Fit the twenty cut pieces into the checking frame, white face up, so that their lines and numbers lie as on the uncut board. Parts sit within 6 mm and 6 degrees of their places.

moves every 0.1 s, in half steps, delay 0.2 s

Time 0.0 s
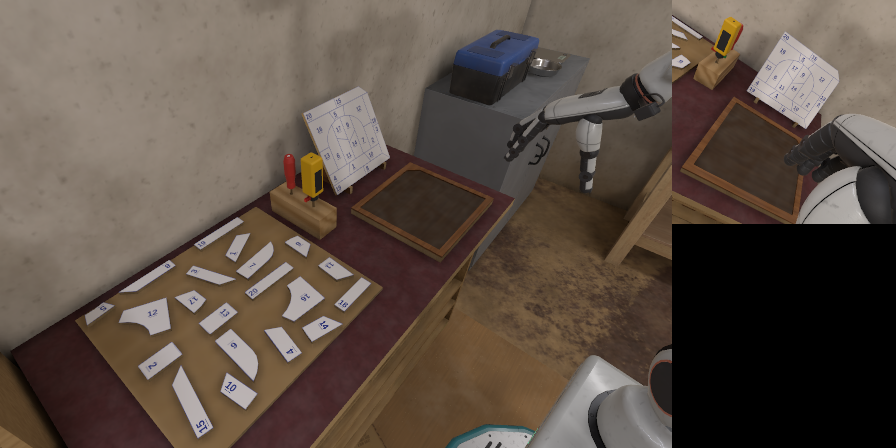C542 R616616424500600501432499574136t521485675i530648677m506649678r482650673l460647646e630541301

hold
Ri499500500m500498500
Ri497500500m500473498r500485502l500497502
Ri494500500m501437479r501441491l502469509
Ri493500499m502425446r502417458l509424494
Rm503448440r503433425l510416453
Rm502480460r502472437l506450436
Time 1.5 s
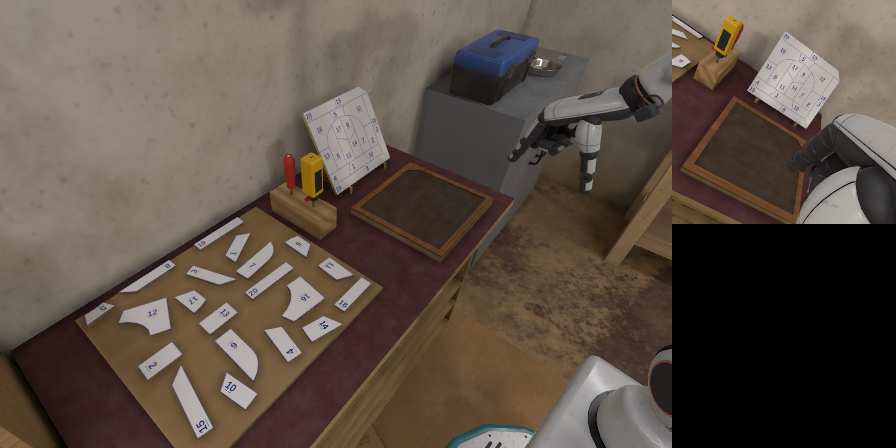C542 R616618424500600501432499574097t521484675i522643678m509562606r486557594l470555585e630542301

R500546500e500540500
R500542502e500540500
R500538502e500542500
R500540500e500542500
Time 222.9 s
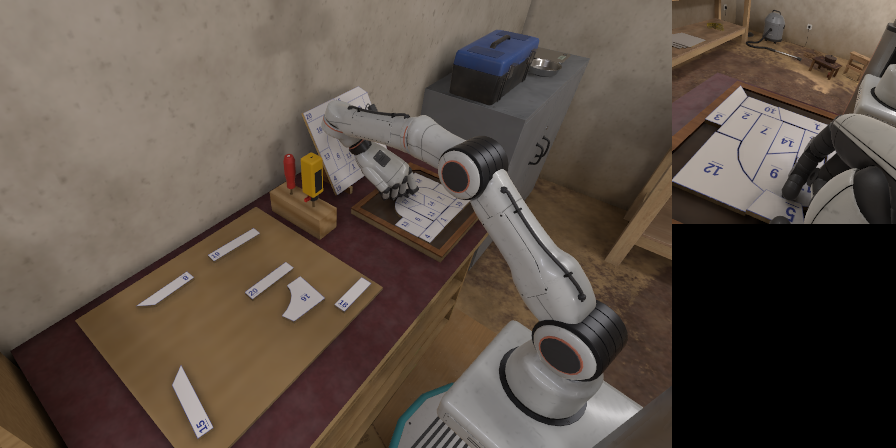C542 R548679484522593529576502435009t525546655i525589657m509564589r486561580l469559572e567603402

R502502498493500491500
R500502500494500494500
R500504500496500496500t501510495i502490495
R502502498t500504499i500496499
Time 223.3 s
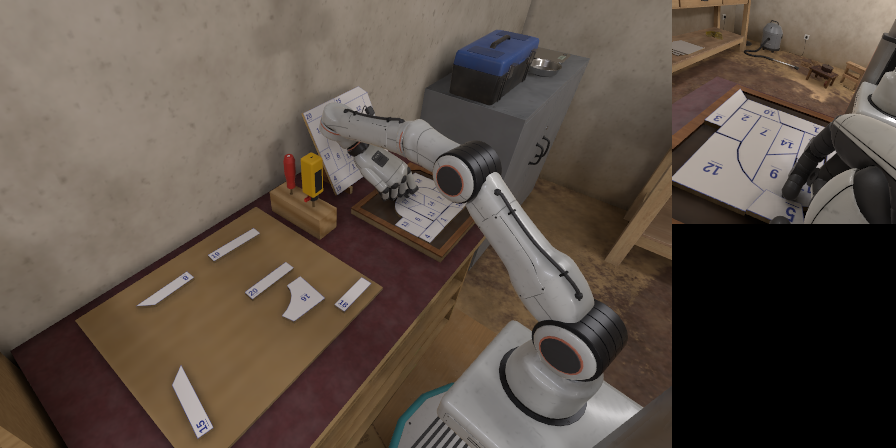C542 R548680484526593525576496435009t525546655i525589657m509564589r486561580l469559572e565607404

Rt500499500i500501500
Rt500498500
Rt500497500i500503500
Ri500502500m500499505r500498503l501498503
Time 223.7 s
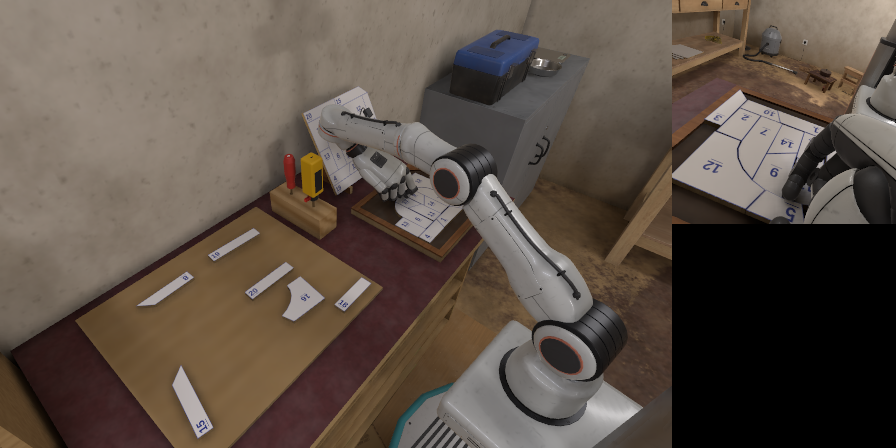C542 R548680484527593524576494435009t524546655i525589657m509564589r486561580l469559572e564609405

Rm500499508r500499505l500498505
Rm500499508r500496506l501496506
Rm500500509r500498508l501498507
Rm500500508
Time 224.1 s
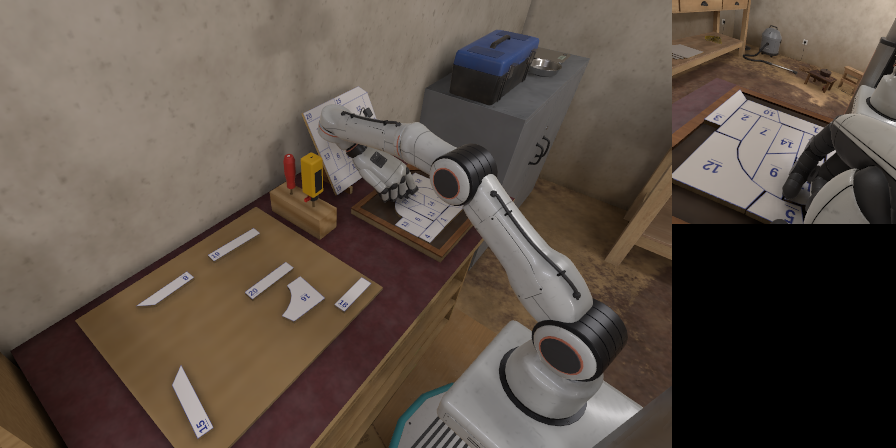C542 R548680484527593524576494435013t524543655i525591657m509563595r486559584l469557576e564609405

Rm500500506r500501505l500501504
R502496496r500500503l500500502
R505482488r500500503l500500502
R510466473
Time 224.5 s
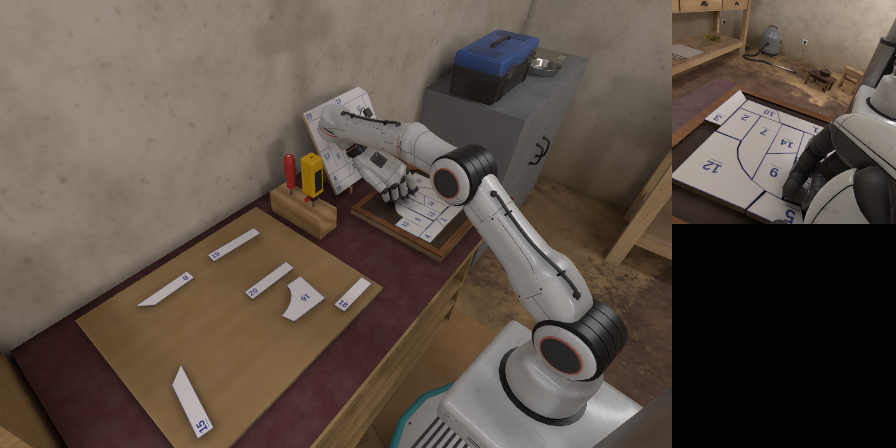C542 R548680484527593524576494435013t524543655i525591657m509562604r486558592l469555583e564609405

R518454445
R526450420t500497500i499502500
R525452404
R517458397
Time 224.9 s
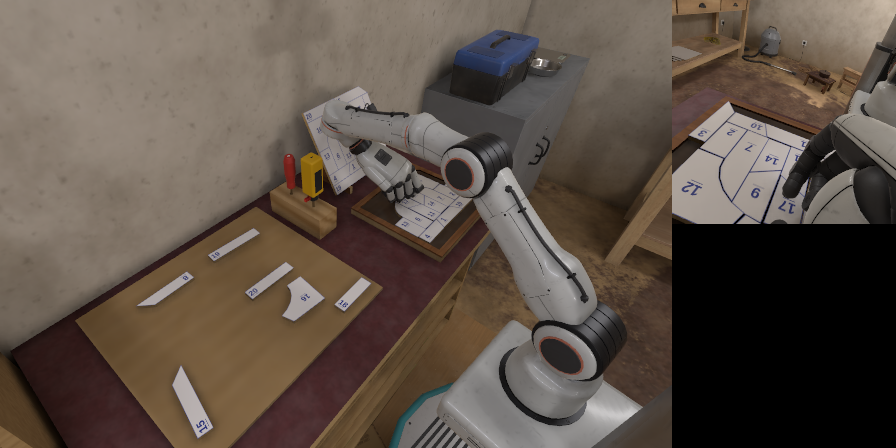C542 R551673476527593525576495435013t524543655i525592657m509562605r486557594l469555584e567600400

R508468392496502502500
R498474392492502505500
R484484395489500507500
R465492399489500509500
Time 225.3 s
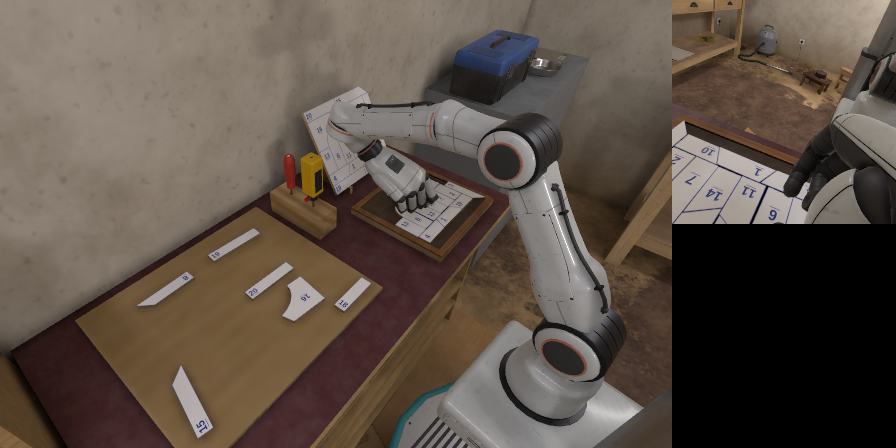C542 R553665454525594525576496436016t524540655i524593657m509562605r486557594l469555584e575583384

R449502406489502511500
R438510411487502511500
R432518417487500511500
R427520423489500511500
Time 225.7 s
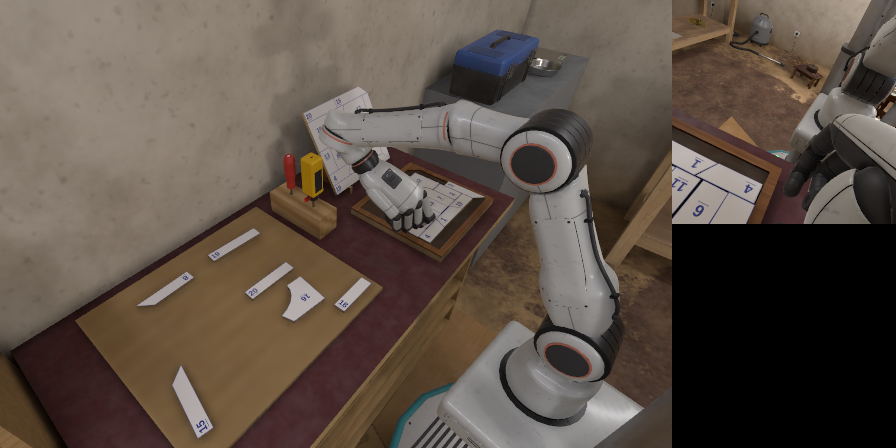C542 R544664432518597519577498436017t524540655i524593657m509562605r486557594l469555584e579576373

R427524425489500513500
R427526425489498513500
R432526421489498513500
R438526417489500513500
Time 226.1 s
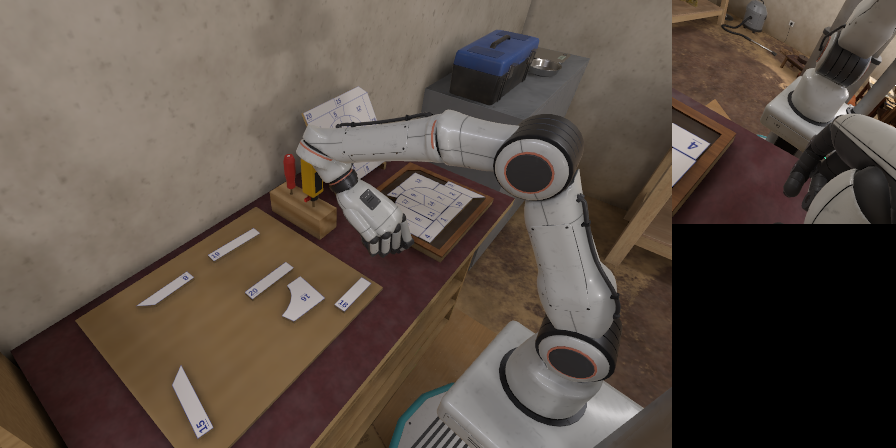C542 R529669415511599512577499436017t524540655i524593657m509562605r486557594l469555584e575576369

R446530414489500515500
R456532417489500513500
R471532434491500511500
R483530461
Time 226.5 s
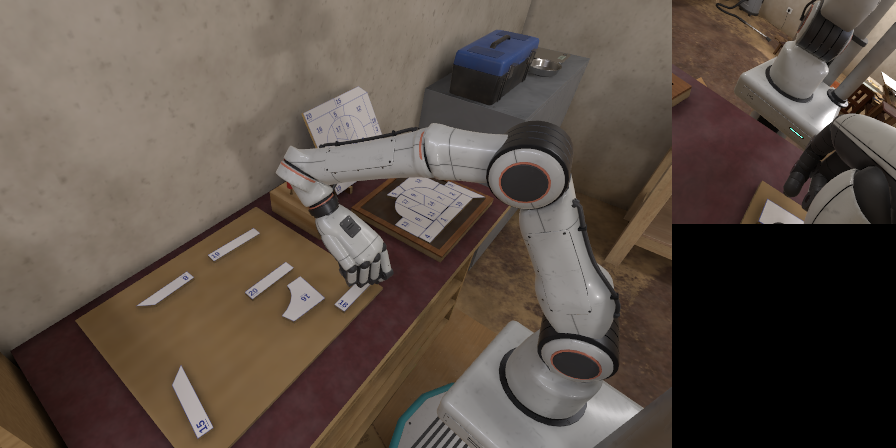C542 R515676397503600505577501437017t524540655i524593657m509562605r486557594l469555584e571577366

R493518481
hold
hold
hold
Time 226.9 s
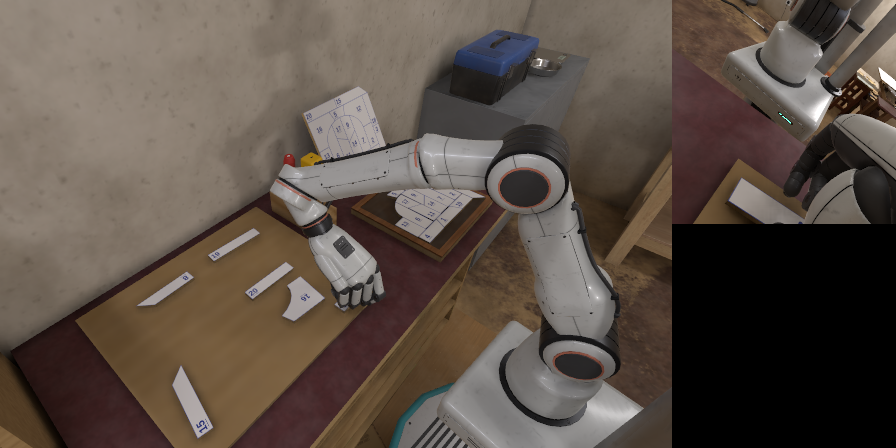C542 R512681389500600503577502437017t524540655i524593657m509562605r486557594l469555584e569577364

hold
hold
R504500500
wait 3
R502504500500498500500
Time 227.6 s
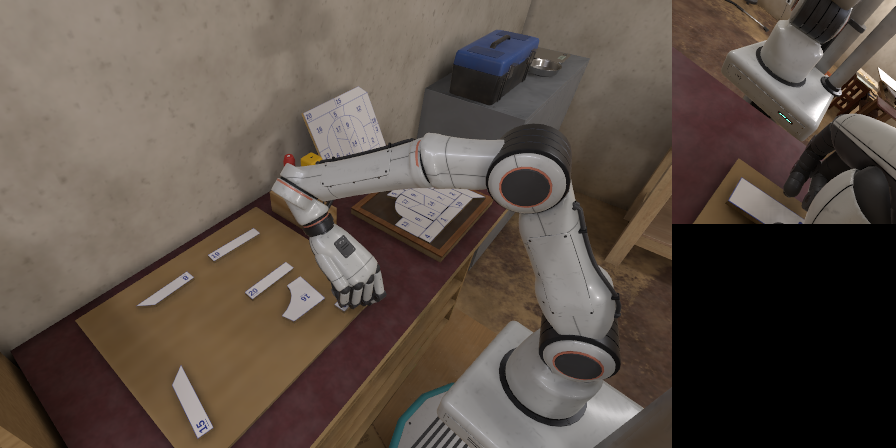C542 R512681389499600502577502437017t524540655i524593657m509562605r486557594l469555584e570577364

R502508500
R504512500
R504510500
R502506500
hold
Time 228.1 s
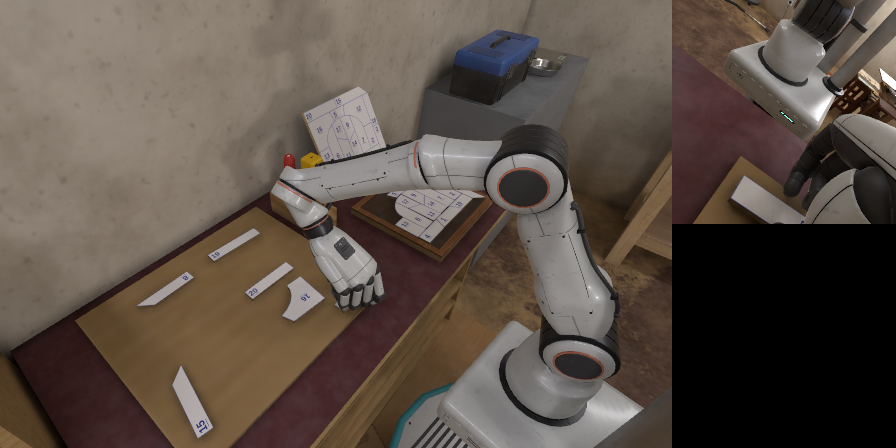C542 R512683389499600502578502437017t524540655i524593657m509562605r486557594l469555584e569578364

hold
Rt500505500i500497500
Rt500507500i501491500
Ri501493500
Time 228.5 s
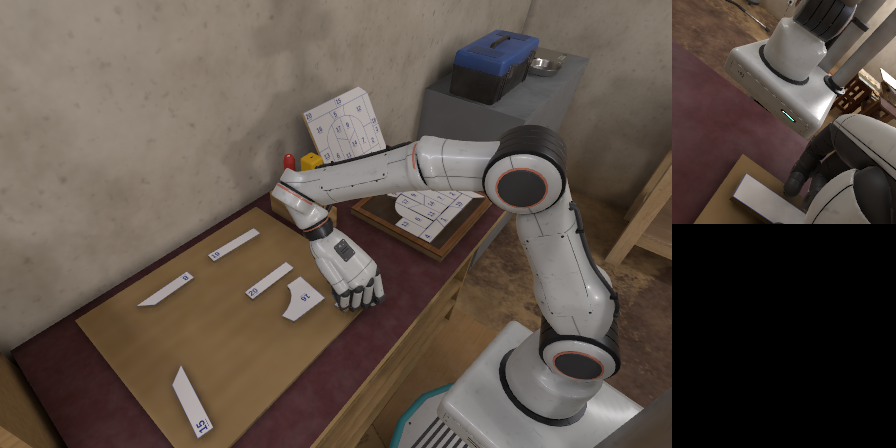C542 R512684389499600502578502437016t524540655i524593657m509562605r486557594l469555584e569578364

Rt500502500i501494500
Rt501502498i501496498m500500499r500500499l501500499
Rt501506496i502492495m500500495r500500496l501501497
Rt501511494i502489493l501501496
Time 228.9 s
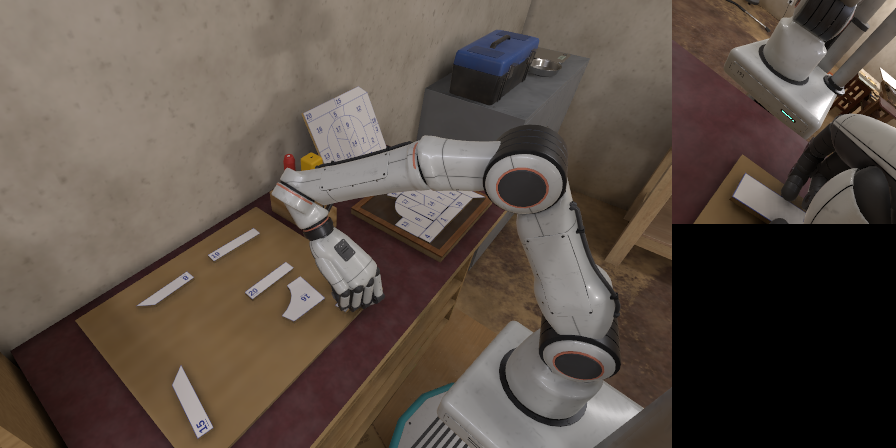C542 R512683389499600502578502437010t524544656i525588658m509562605r486557594l469555584e569578364

Ri501490495m500500495r500500496l501501496
Rt501514494i501489495m500500496r500500496l501501496
Rm500500496r499500496
Rm500500496r499501496l500501497
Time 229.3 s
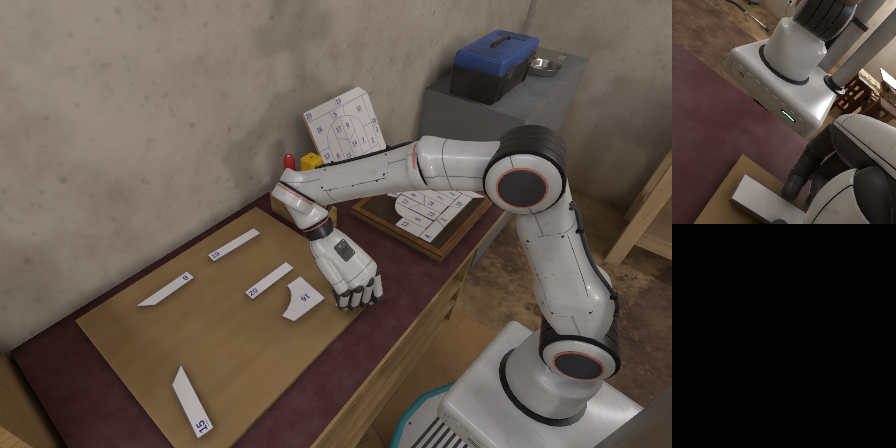C542 R512684389499600502578502437010t524543655i525587656m509562599r486557589l470556580e569578364

R504496500m500500496r500501496l500501497
R506480504m500500496r500501496l500501497
R509458511500498500500m500500496r500501496l500501497
R524442534500490500500
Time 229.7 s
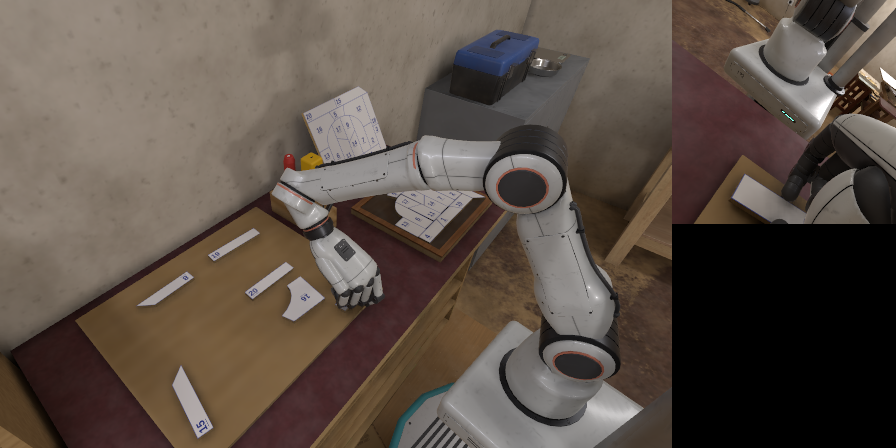C542 R512683389499600502578502437010t524543655i525587656m509562593r486558584l470558575e569578364

R540436559500480500500m500502498r499502498l500501498
R551446578500472500500
R558464586500466498500
R561478593502462496500
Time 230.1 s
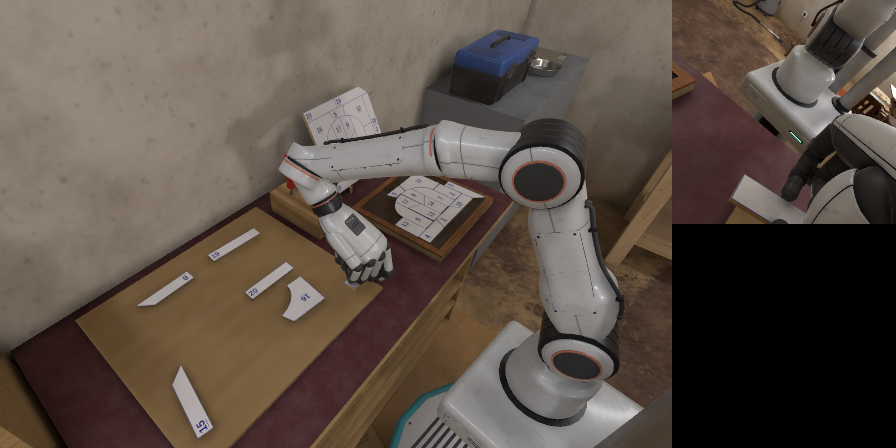C542 R518671398498600502584503446011t524543655i525587656m509564589r486560580l469559572e574575364

R563486595502462496500
R563492595502462498500
R565496597502462498500
R565498595504462496500
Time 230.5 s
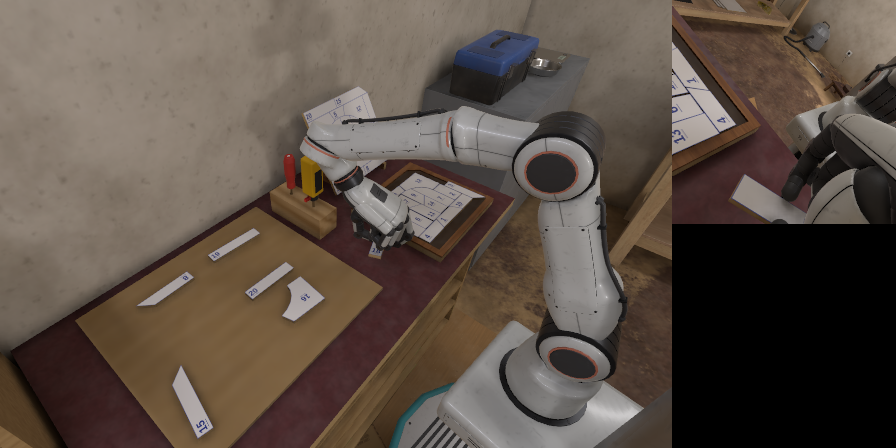C542 R530666418498600501596503471011t524543655i525587656m509564589r485560580l469560572e579573365

R563500595504462496500
R563500595504462498500
R563500595504462498500
R563496597504460498500
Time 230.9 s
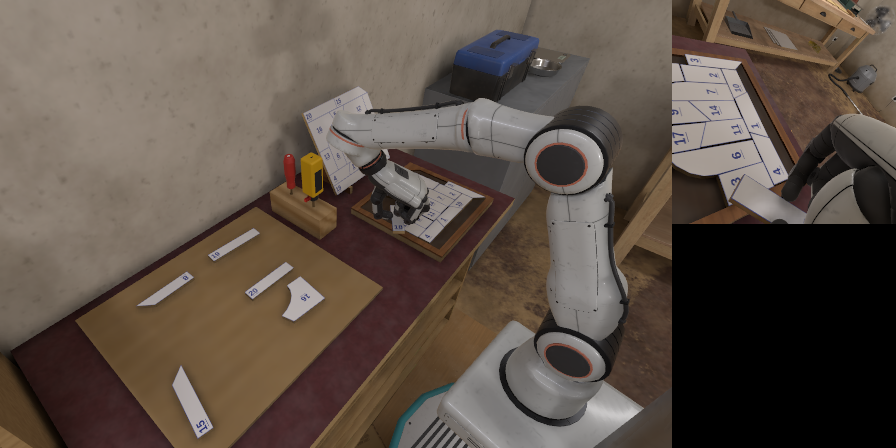C542 R543666439498600501600502498011t524543655i525587656m509564589r485560580l469560572e584572367

R561494597504460500500
R559498599504462500500
R557506598504462498500
R555512598504462498500
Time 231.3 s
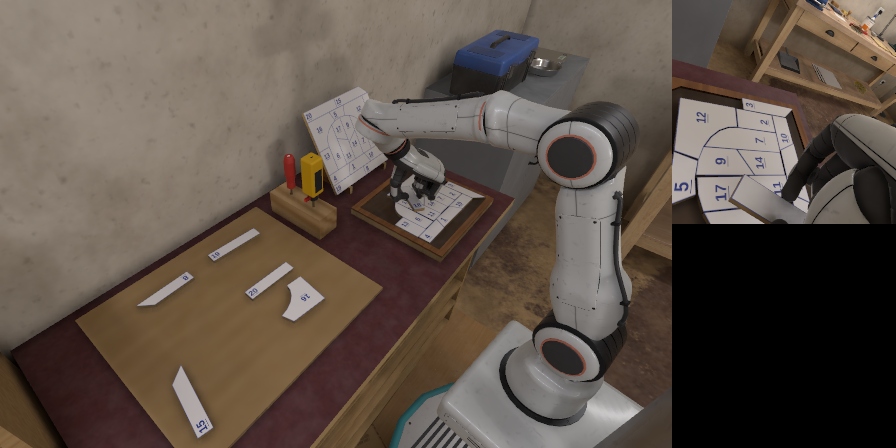C542 R556665460497600501596502527011t524543655i525587656m509564589r485560580l469560572e590571369

R555516598504462500500
R555518598504462500500
R555520596506462500500
R553524596506462502500
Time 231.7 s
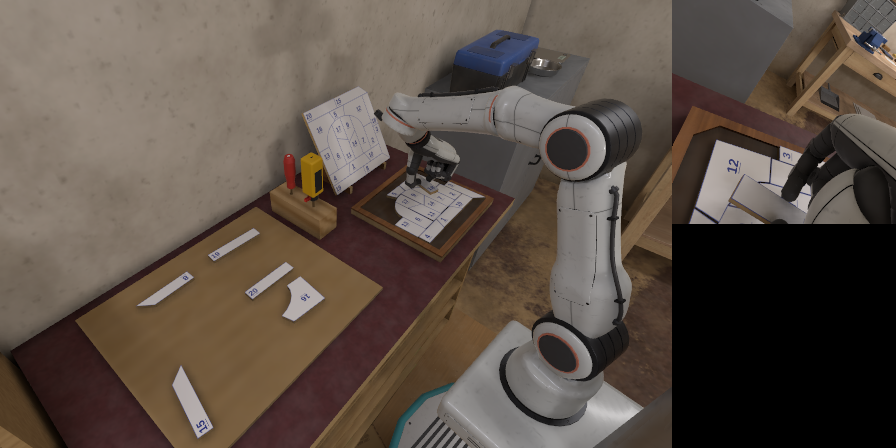C542 R568668481498600500585502553011t524543655i525587656m509564589r485560580l469560572e593572373

R550526588506464502500
R539530567506474500500
R523528542506484500500
R511516519
